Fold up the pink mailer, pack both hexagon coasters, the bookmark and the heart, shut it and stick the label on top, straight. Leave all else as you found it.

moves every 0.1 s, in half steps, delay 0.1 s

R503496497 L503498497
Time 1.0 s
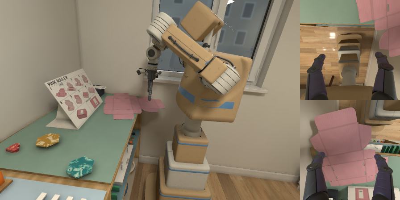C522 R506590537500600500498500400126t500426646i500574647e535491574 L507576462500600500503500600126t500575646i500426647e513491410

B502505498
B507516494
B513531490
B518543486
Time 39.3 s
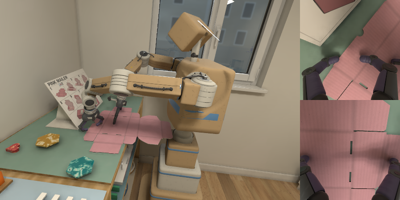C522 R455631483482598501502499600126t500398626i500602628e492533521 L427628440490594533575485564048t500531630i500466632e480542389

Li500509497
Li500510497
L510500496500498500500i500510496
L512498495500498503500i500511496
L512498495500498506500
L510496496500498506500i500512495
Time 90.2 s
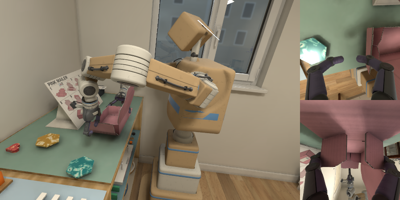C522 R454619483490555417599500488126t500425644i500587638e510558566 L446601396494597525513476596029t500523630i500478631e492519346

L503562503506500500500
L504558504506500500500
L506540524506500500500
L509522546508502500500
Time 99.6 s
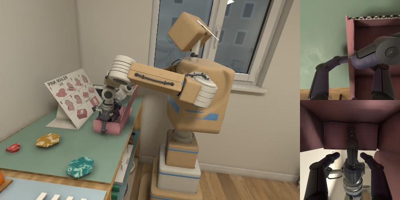C522 R451607436489524404599500489040t500471645i500527651e501572540 L450626431491600501512500599004t500513629i500493630e481529389

Rt500486500i500516496
R503498500t500504499i500503496
R503504497t500502500i500493499
R503508494t500501500i500499500
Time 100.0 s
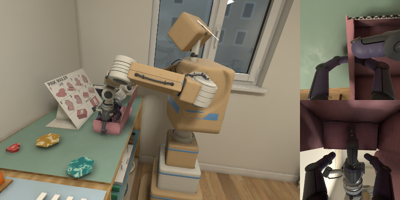C522 R451607436489524404599500488073t500455646i500545647e501572540 L450626431491600501512500599004t500513629i500493630e481529389

R503510494t500514498i500478497
R501510499t500502500i500497500
R501512501t500499500i500501500
R504512502i500509501
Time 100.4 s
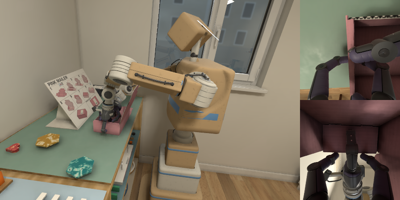C522 R451609435489524404599500489052t500464645i500533646e501573539 L450626431491600501512500599004t500513629i500493630e481529389

R506516500t500497500i500508500
R506520500t500498500i500510500
Ri500511500
Ri500512501
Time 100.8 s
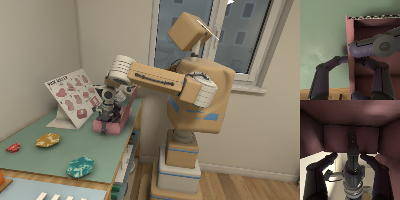C522 R450609435489522403599500488059t500459646i500535646e501574538 L450626431491600501512500599004t500513629i500493630e481530389

Ri500513501
Rt500497500i500514501
R507520502i500515501
R507524502i500516501
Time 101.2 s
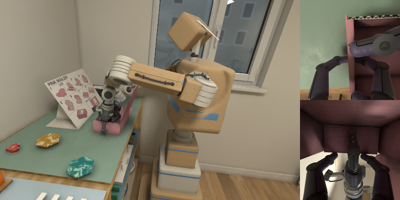C522 R450609435489522403599500488059t500460646i500535646e501574538 L450626431491600501512500599004t500513629i500493630e481530390

R508528503t500496501i500517501
R510532505t500495501i500518501
R510534505
Rt500494501i500519501
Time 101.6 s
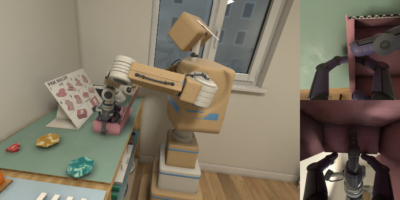C522 R450610435489521403599500488059t500460646i500536646e501574538 L450626431491600500512501599004t500513630i500493630e481530390

R510534502i500520501
Ri500521500
Rt500493500i500522500
Lt500487492i500522482
Rt500492500i500523500 Lt500495498i500509495
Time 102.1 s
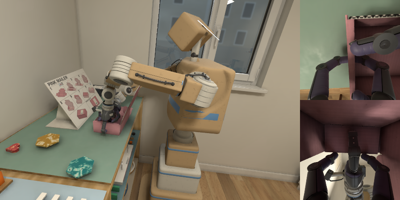C522 R450610435488520403599500488060t500460646i500537646e501575537 L450626431491600500512501599004t500513630i500493630e481530390

Ri500524500 Lt500501500i500499500
Rt500492500i500525500 Lt500503500i500498500
Ri500526499
Rt500492499i500526499
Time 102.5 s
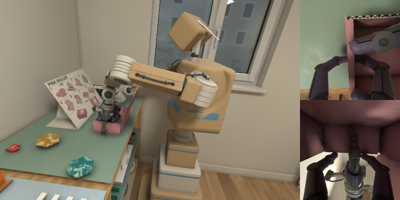C522 R450610435489520403599500488061t500460646i500537646e501575537 L450626431491600501512500599007t500515631i500491631e481530390

Ri500527499 Lt500498499i500500499
hold
Rt500493500i500528498 Lt500498500
Li500501499
